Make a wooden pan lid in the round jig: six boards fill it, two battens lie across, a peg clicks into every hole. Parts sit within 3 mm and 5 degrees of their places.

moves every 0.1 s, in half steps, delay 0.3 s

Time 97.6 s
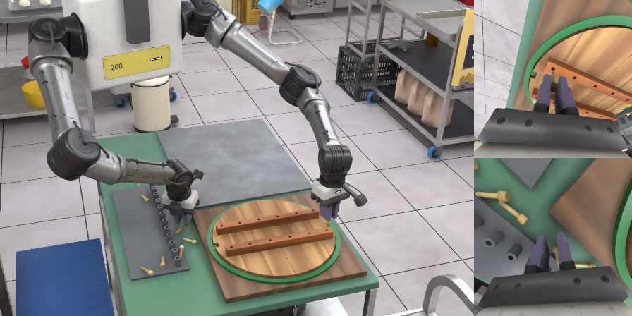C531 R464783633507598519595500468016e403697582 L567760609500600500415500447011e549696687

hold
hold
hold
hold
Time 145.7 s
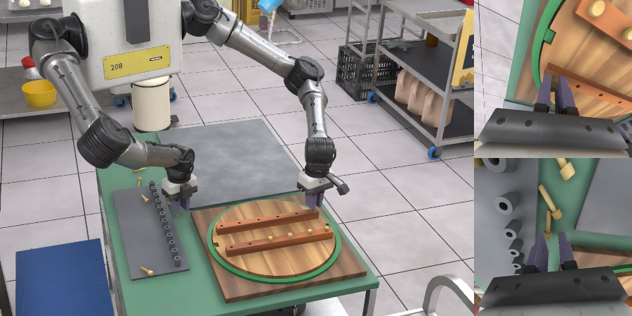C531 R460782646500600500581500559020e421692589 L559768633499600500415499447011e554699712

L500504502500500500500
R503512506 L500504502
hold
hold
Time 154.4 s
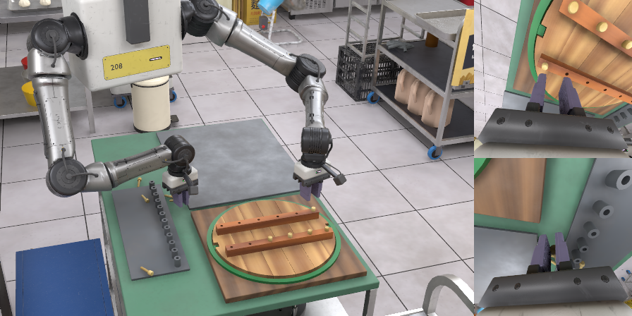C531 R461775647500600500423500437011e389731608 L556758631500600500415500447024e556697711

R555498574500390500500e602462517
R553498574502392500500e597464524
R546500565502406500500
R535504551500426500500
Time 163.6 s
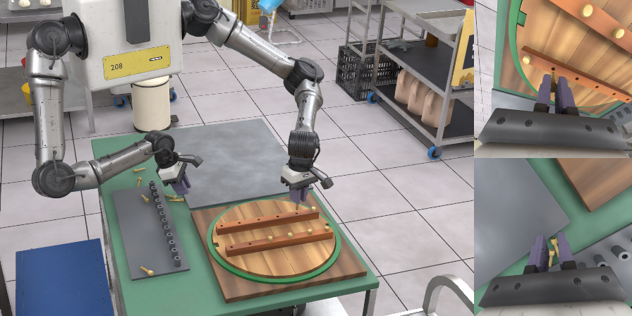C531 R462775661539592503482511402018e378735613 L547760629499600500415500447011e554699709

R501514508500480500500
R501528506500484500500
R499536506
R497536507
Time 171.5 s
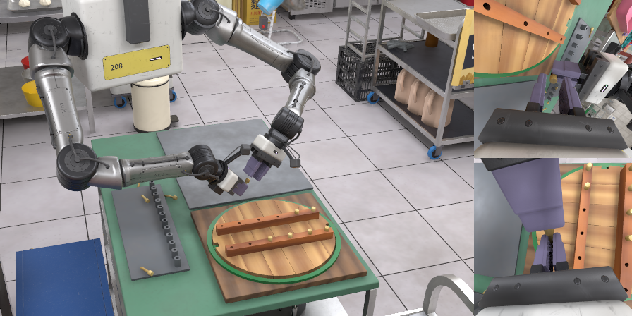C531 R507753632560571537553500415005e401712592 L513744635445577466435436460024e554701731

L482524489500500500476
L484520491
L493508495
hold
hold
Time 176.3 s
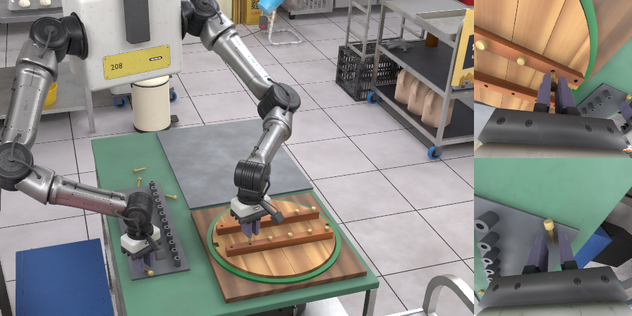C531 R440782579500600500433500426020e364707584 L512763593501600501415501447011e533704670

R500504500 L500516500
R500502500
hold
hold
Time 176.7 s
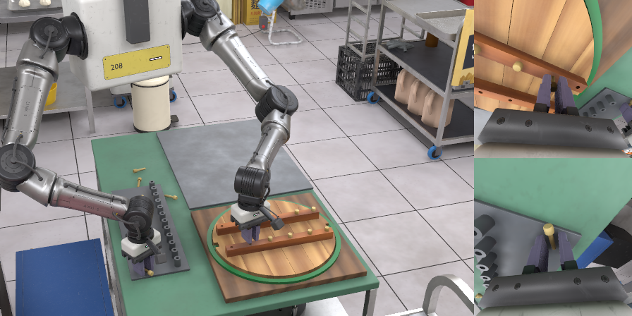C531 R441785579500600500433500426019e365709585 L512768593501600501415501447011e531706670

hold
hold
hold
L500506500498500500513
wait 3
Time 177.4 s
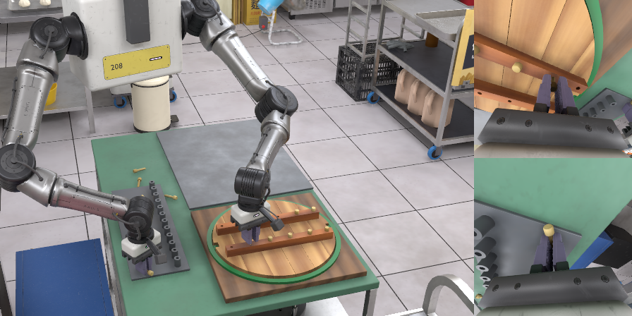C531 R441785579500600500433500426005e365709585 L512768593501600501415501447011e531706670

hold
L500498500
R500492500 L498490500
R500478500 L498478498
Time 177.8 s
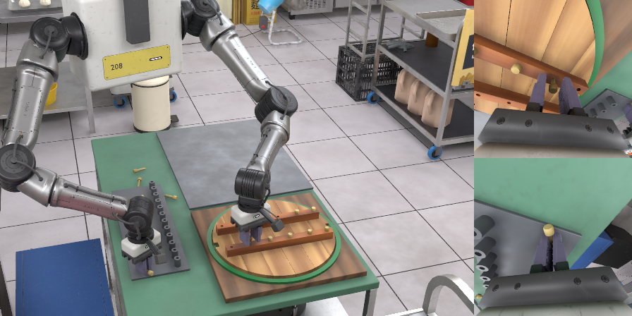C531 R441785579500600500433500426005e365709585 L512769593500600501415501447024e531706670

R500458500 L493476493
R502442500e491472481 L483488487
R507444503502494498500 L480504487
R514462508505482493500 L489518494
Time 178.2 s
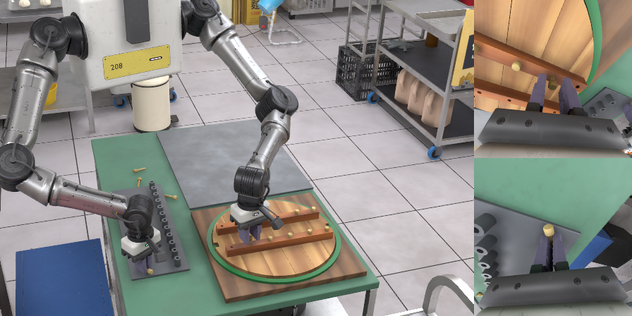C531 R440783579500600500433500426005e364708584 L512767593500600501415501447024e531706670

R532478521509464480500 L498528500
R553482534513444467500 L499536504
R566480541511430456500 L497536505
R577476546507422446500 L499524504500500500500
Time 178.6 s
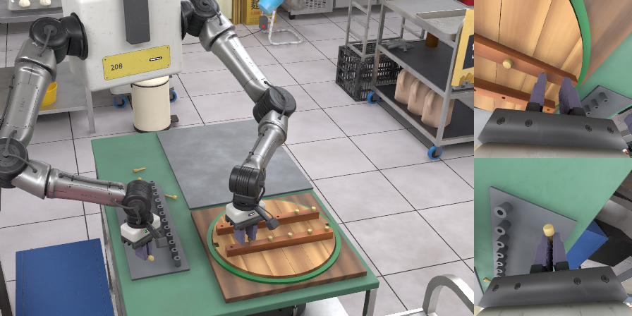C531 R442772580503600502438503422005e362703581 L509766590501600500415501447024e529706668

R578474549502418439500 L499504504
R577472547495422436500 L495484505499500504500
R571474545491432437500 L477464510492500514500e524494522
R563476536488444443500 L456458518482500527500e532506545
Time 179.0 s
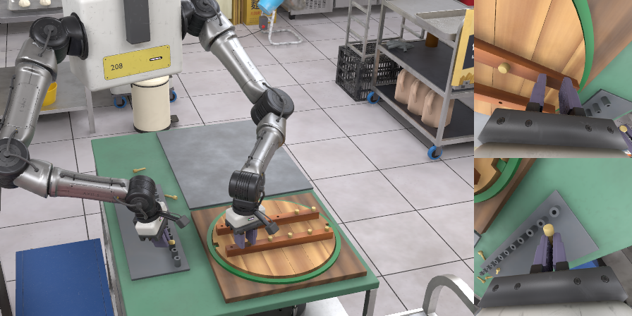C531 R456768588529594517486521403005e363704581 L509769590501600501415501447024e528707668

R545484525491462457500 L434460530473500541500e532524568
R523492516494480475500 L411460540466500553500
R510498508496492489500 L408458540467500554500
L413460537468500552500
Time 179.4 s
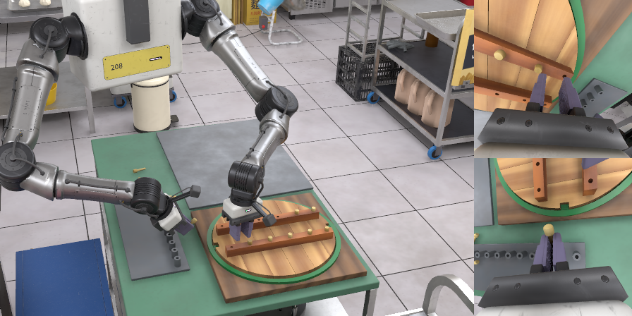C531 R471762597555577534543508410005e366707583 L504763592491599495416490448024e532707672

R500500498 L434466528475500543500
L460478517484500527500
L481488507492500514500
L494496503497500505500
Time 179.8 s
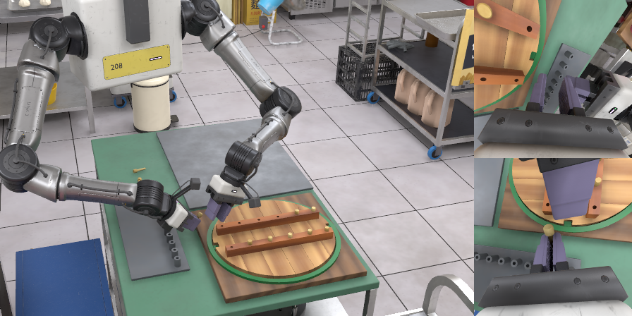C531 R475761600560571537552500415005e367709585 L485754600456585472428448455024e535716689

L500500500
hold
hold
L491514493
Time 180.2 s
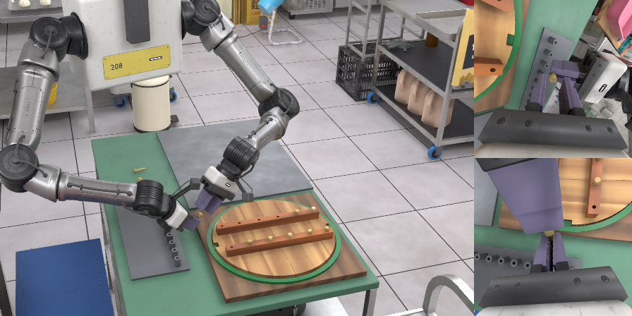C531 R474761599560571537552500415005e367709585 L480751603445577466435436459024e535719695

L482528489500500500476
L484522491
L493510497
L500502500
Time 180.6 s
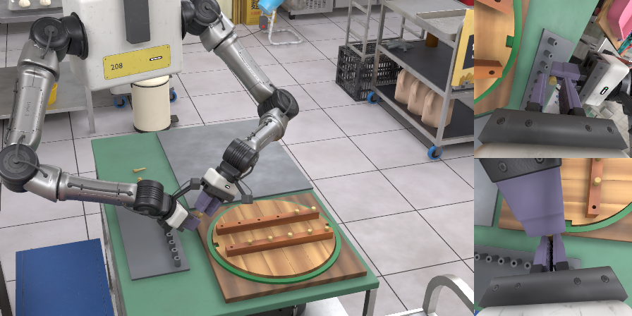C531 R475761599560571537552500415005e367709585 L479753602445577466435436460024e534719694

hold
hold
hold
hold
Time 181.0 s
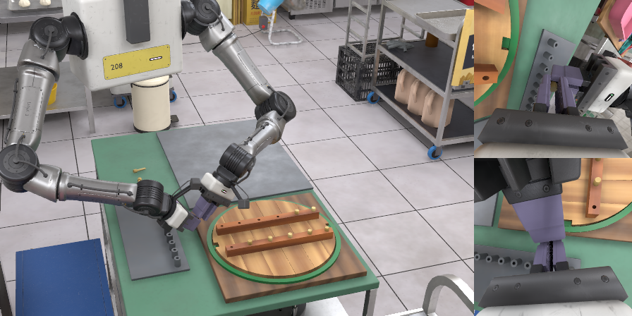C531 R474761600560571537552500415005e367709585 L477756601445577466435436460012e532721693

hold
R500500500500500500512
hold
hold
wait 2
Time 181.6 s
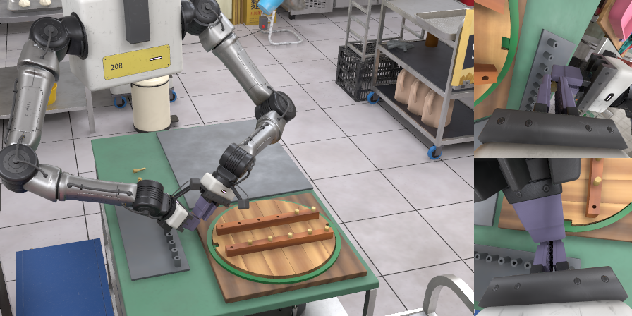C531 R474761599560571537552500415005e367709585 L477756601445577466435436460011e532721693

hold
R493492495 L504496501
R480476487 L509488505
R475470484 L511484506
R482478489 L507488505
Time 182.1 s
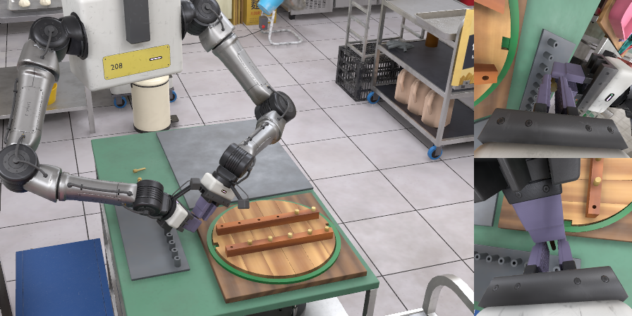C531 R474761599560571537552500415017e367709585 L477756601445577466435436459011e532721693

R490492504501502504500 L514494508502500498500
R494502521502506510500 L528500511505500491500
R490510546503514520500 L557504523511500482500
R483516578505524532500 L588508538518500473500
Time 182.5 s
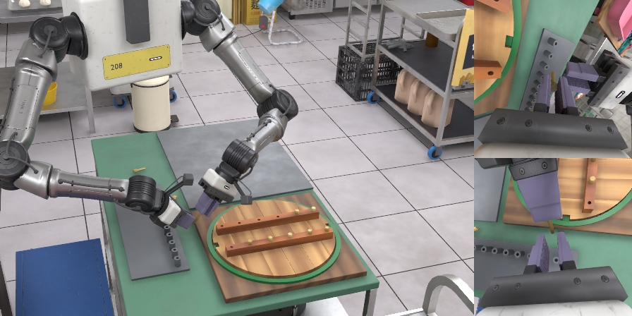C531 R470756597560571537552500415017e363706583 L479753602446577466435436459011e534720694

R477522603505534540500 L612510548522500464500
R477526616504540544500 L623512554526500461500e550448520
R475526622502546546500 L627508553527500459500
R475524622500548545500 L629508553527500459500
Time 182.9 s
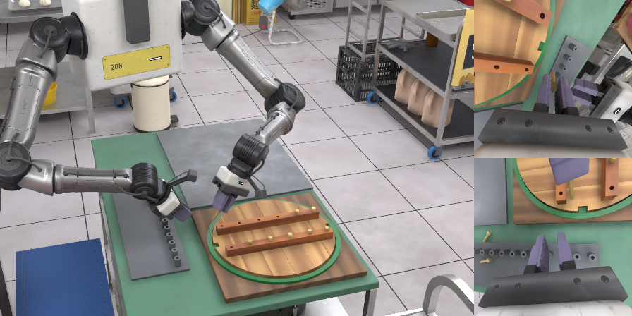C531 R467758609551580531539511409017e363707583 L494754608459587474426451454011e539715697

R472524621497550543500e563562556 L616510549524500463500
R472524621493550542500e569562567 L594512540519500470500
R472526619491550540500 L566516527512500478500
R473530614490548536500 L533518515506500489500
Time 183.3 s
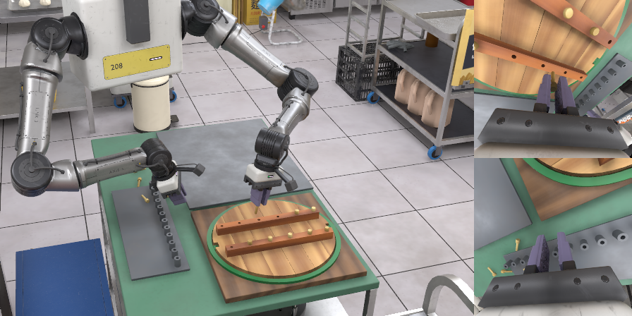C531 R461764636530594518501518402017e372718591 L521756620487599492416484448011e549705701

R478538593489540528500 L509518507503500495500
R485546564489526520500
R490542534494516511500
R496526513
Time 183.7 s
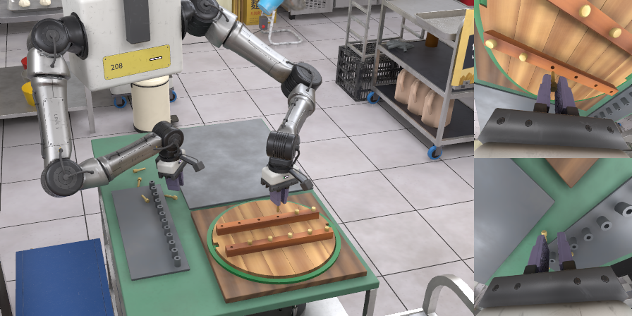C531 R455770661507600504462507408017e385732609 L533759625500600500415500447011e552701704

R498510502
L500500498
hold
hold
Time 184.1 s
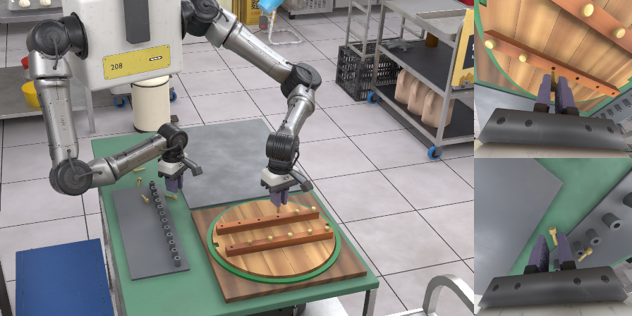C531 R454777667500600500453500412017e388737619 L533760625500600500415500447011e552701704

R500512500500498500500
R502526502500494500500
R500532502
R500530500
R500526498
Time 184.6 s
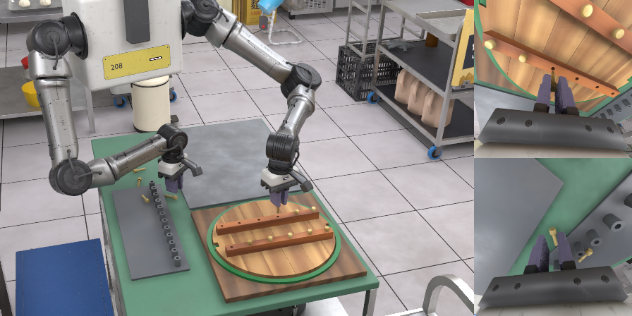C531 R454778667500600500453500412017e388737619 L533760625500600500415500447011e552702704

R500522500500500500482e502500498
R500514500
R502506500
R500502500
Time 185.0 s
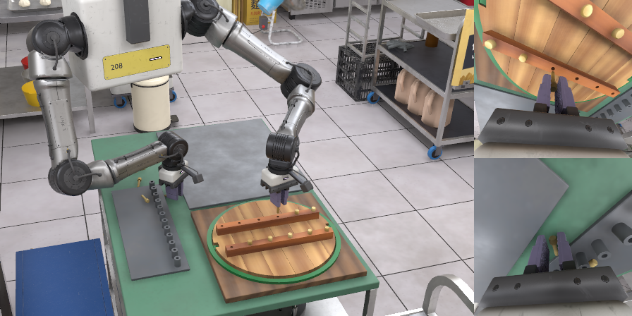C531 R454785667500600500455500411017e387738620 L533760625500600500415500447011e552702704

hold
hold
hold
hold
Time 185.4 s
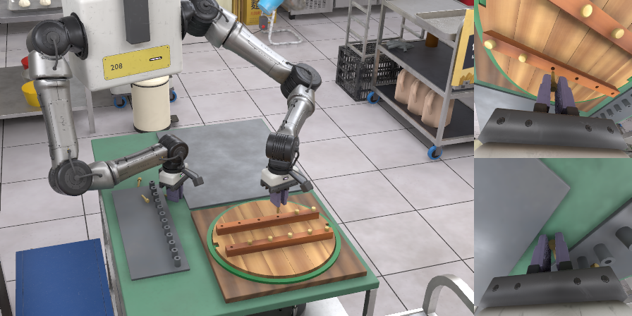C531 R454787667500600500455500411011e387738620 L533760625500600500415500447011e552702704

R500492500
R500480500
R500462500
R500450500
R504454501500494500500
R515466504500484500500
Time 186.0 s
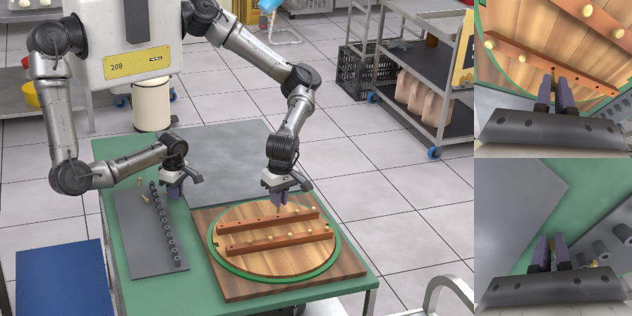C531 R454784667500600500455500411011e388737620 L533760625500600500415500447011e552702704

R540482509500458500500
R564494515500430500500
R582500518500408500500e607454485
R587500521500400500500e612446491
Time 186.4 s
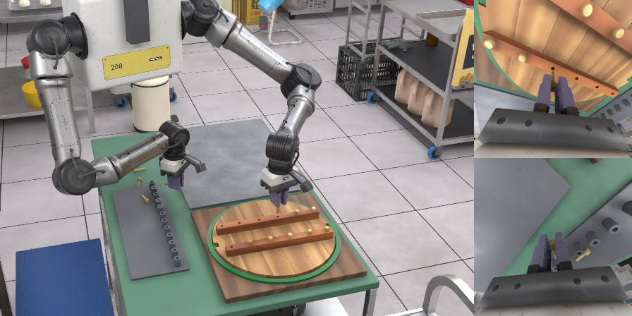C531 R456775668500600500464500407011e391736618 L533760625500600500415500447011e552702704

R576502519500412500500
R557506514502434500500
R532524507502462500500
R513540502500484500500
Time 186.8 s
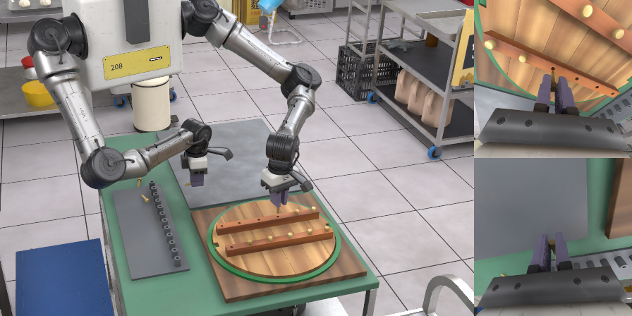C531 R474775672500600500530500405011e412727616 L533760625500600500415500447011e552702704

R500540502
R498532500
R500520498
R500512498500500500510
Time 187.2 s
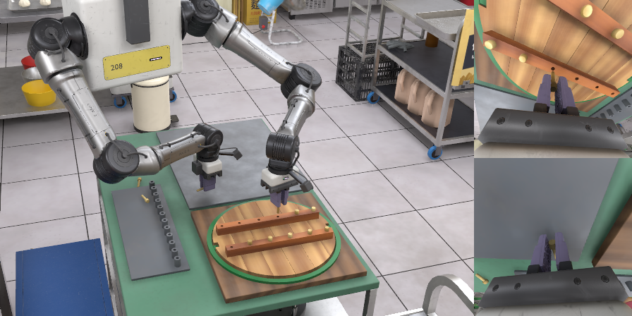C531 R480781674499600500553500415011e420723618 L533760625500600500415500447011e552702704

R500504500500500500509
hold
hold
hold
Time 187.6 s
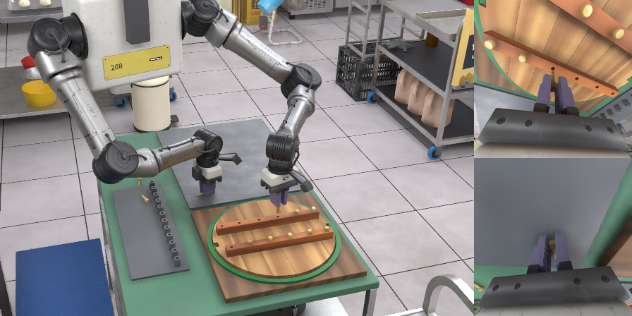C531 R480785673500600500553500415011e420725620 L533760625500600500415500447011e552702704

hold
R493500497 L500506500
R486500492 L500512500
R480500487 L500516500
R477498486 L500518500
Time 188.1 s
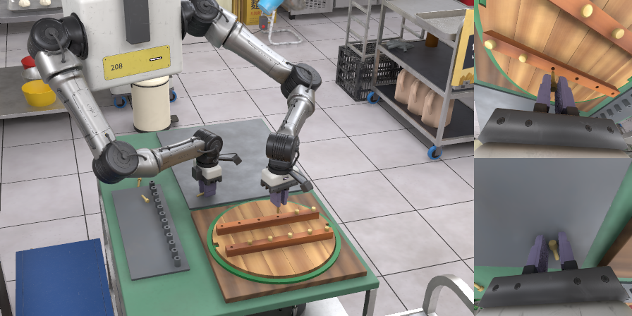C531 R479785673500600500553500415020e420725620 L533760625500600500415500447011e552702704

R480498487 L500524500
R484500489500500500480 L500528500
R491502493 L500524502
R498504498 L500518502
